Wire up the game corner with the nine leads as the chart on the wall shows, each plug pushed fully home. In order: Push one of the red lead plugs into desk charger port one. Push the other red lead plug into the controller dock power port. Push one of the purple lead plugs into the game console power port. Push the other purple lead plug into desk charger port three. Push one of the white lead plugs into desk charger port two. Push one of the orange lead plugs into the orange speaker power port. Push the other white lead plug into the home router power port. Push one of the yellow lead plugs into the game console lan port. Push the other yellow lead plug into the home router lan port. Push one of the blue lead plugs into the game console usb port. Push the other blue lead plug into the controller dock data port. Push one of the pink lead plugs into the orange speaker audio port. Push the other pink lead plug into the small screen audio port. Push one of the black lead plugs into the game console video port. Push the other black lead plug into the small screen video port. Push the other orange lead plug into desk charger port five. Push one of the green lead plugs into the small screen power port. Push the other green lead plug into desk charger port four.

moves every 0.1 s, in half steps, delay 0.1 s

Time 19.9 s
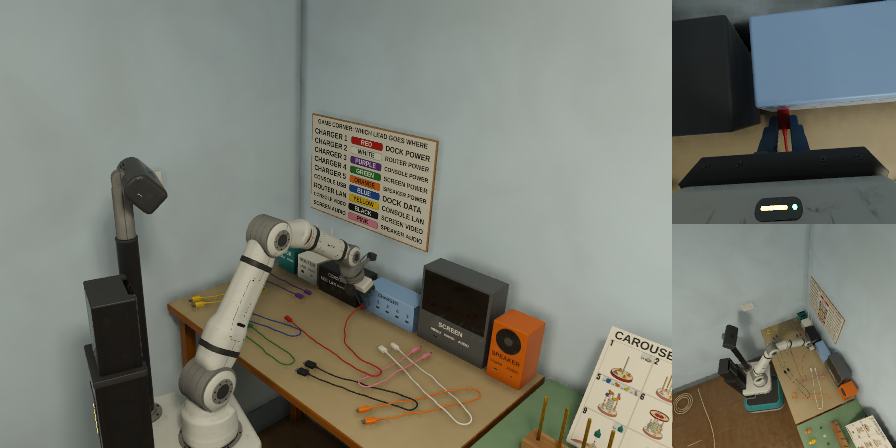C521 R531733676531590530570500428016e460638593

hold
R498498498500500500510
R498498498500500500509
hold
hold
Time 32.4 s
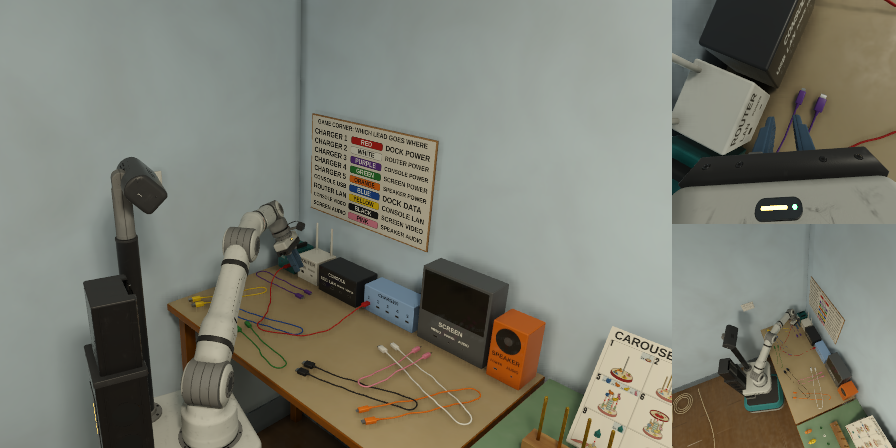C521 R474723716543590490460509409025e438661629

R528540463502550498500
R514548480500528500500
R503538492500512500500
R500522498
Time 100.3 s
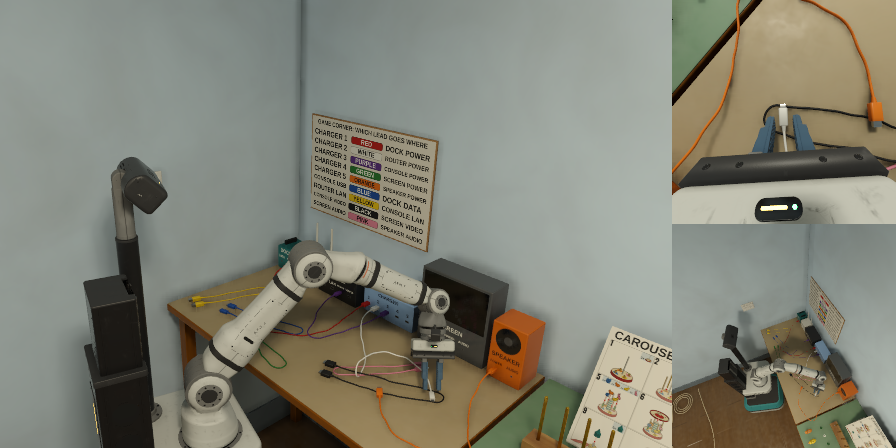C521 R572737567499590457400500502025e490647568

R499520494
R500514496
hold
R500502500500500500482
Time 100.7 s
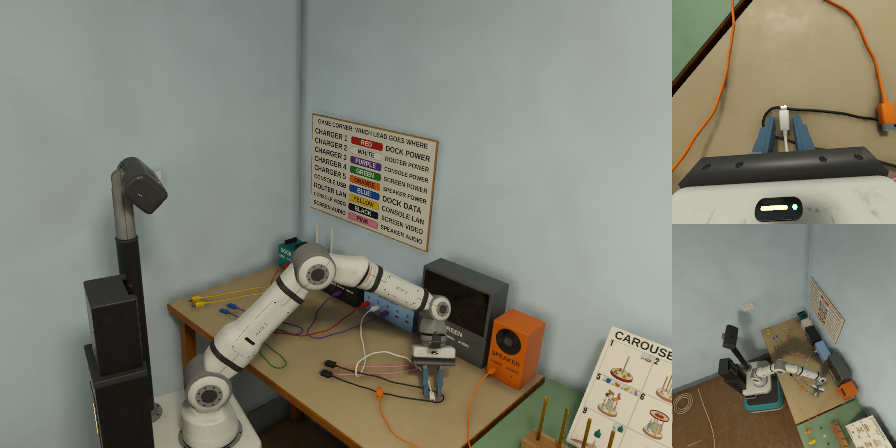C521 R572740566500590457400500502025e490648568

hold
hold
hold
hold
hold
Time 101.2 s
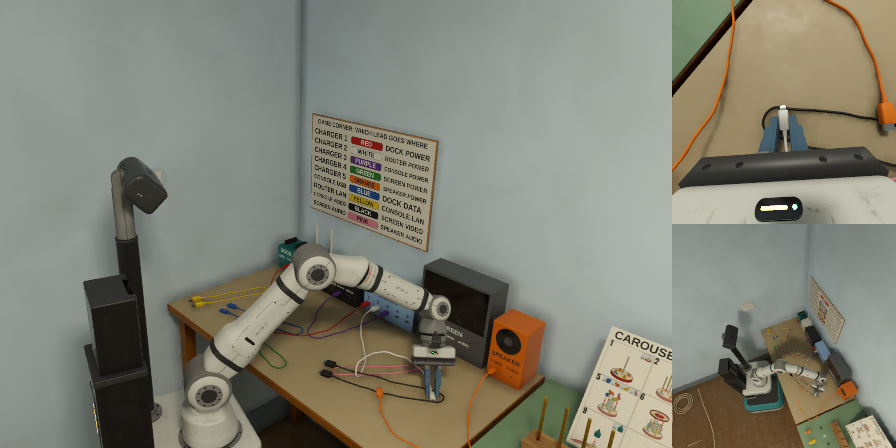C521 R572740566499590457400500502013e490648568

hold
hold
R495470507500492500500
R490436515500482500500
R485404522500474498500
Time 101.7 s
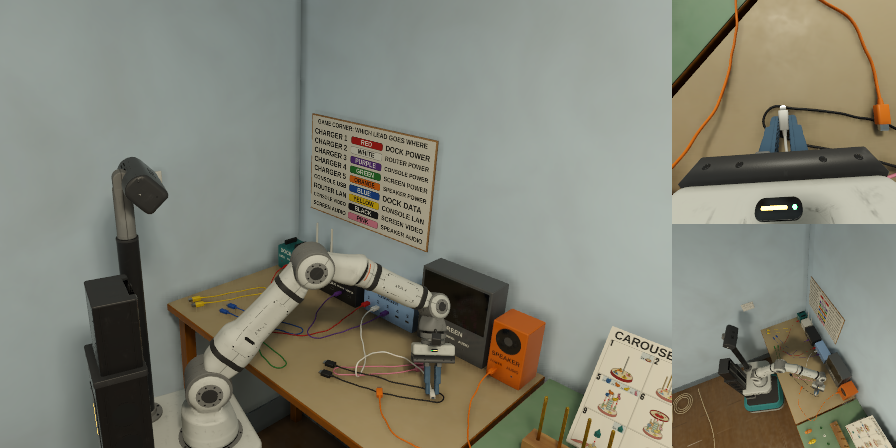C521 R571734568502590457400500496013e487645568

R485396526500468500500
R480396536500464500500
R470406547500462500500
R456430565500458500500
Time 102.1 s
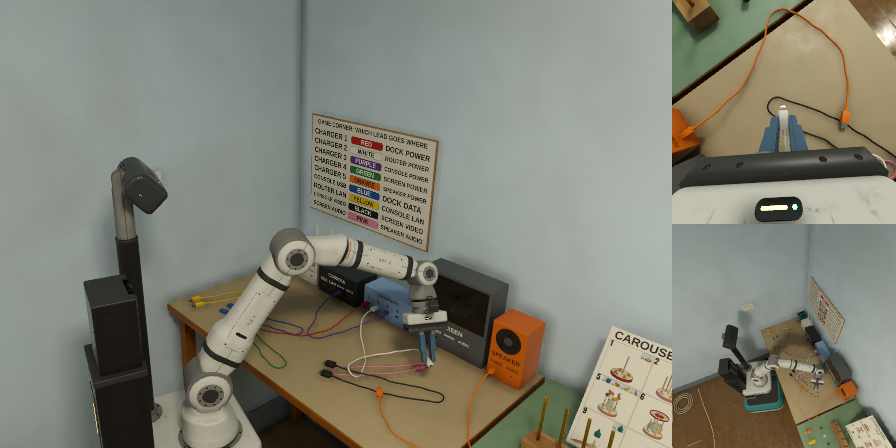C521 R567713575513590459404501471013e474636568

R446454580500456500500
R441480590500456500500
R439498594502458500500
R437506595502460502500
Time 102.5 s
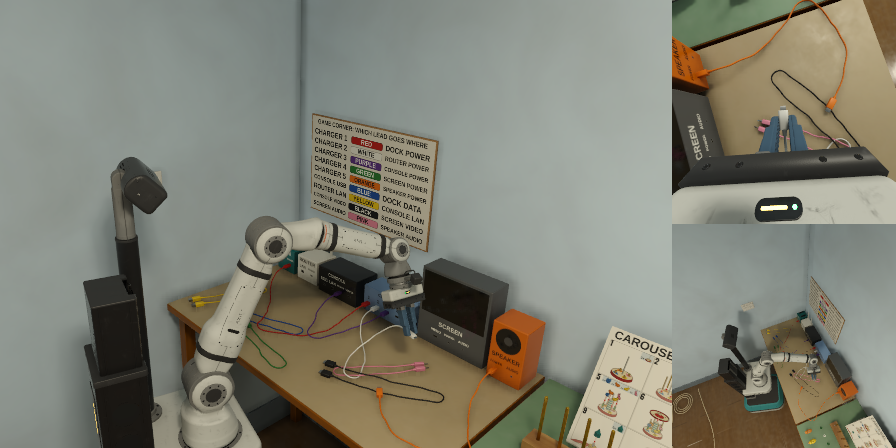C521 R555707594526590465419501442013e460630570

R435506593502460502500
R437508593500460502500
R437508595500460500500
R437508595502460500500
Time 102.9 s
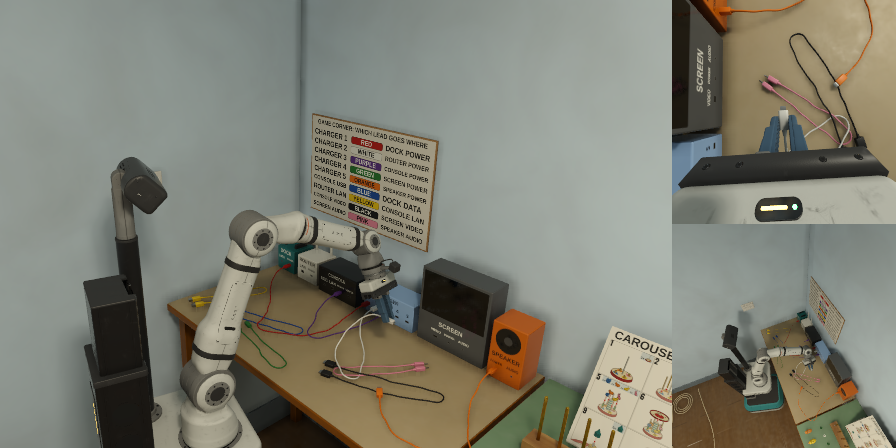C521 R541709614534590474439500421013e452628572

R435506595502460502500
R435508595502460502500
R436508597502460502500
R435508595500460500500
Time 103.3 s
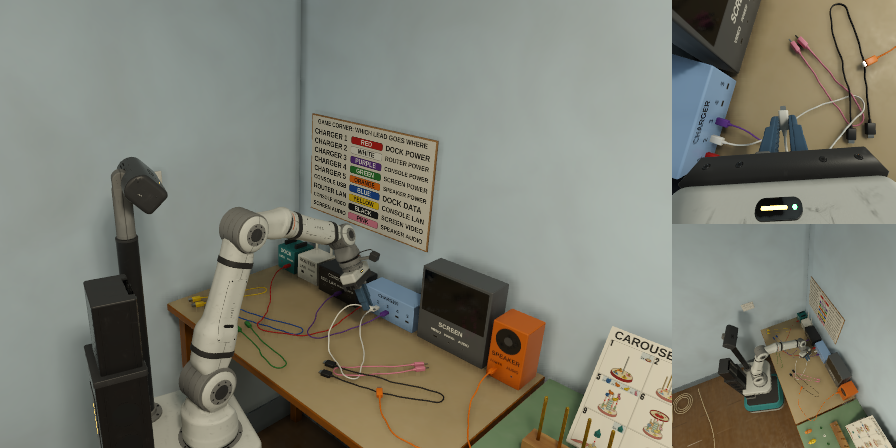C521 R527710634540591486465500406013e446627575

R435508595500460500500
R435508595502460502500
R437506595502460502500
R434508597500460502500
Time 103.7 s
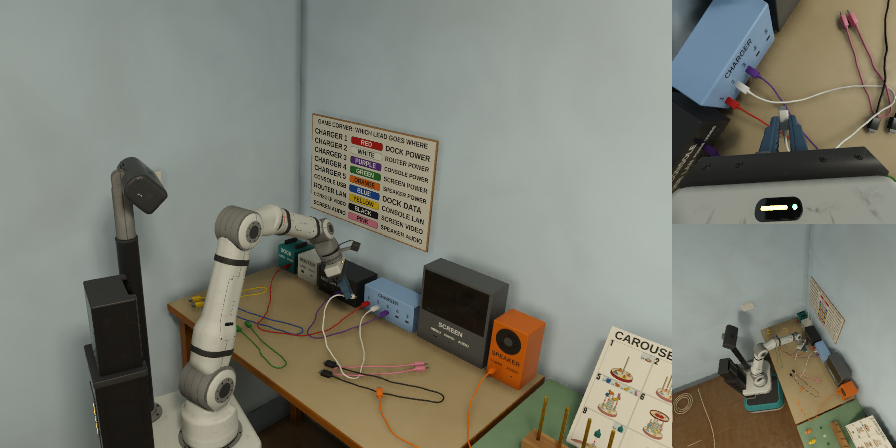C521 R513712654542591498494500400013e443628579

R434508597500460500500
R432506597502460500500
R433506595502458502500
R432508597500458502500
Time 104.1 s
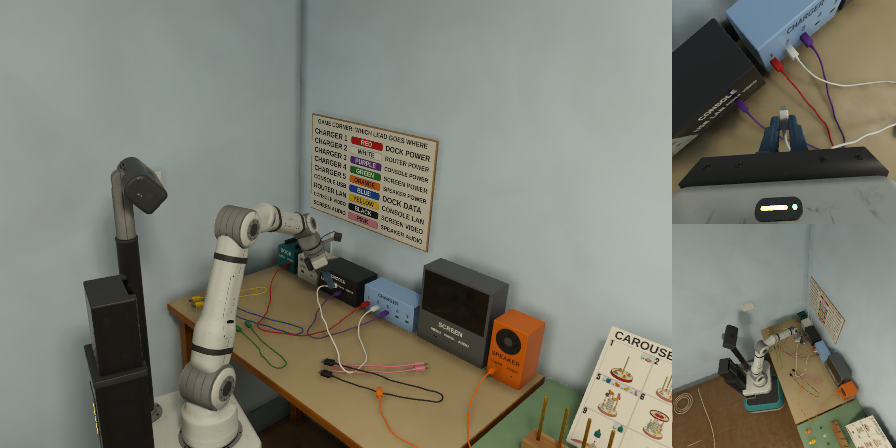C521 R499713675540591510524500403013e441630587

R434508597500460502500
R432508597500460500500
R433506595502460500500
R435510593502462502500
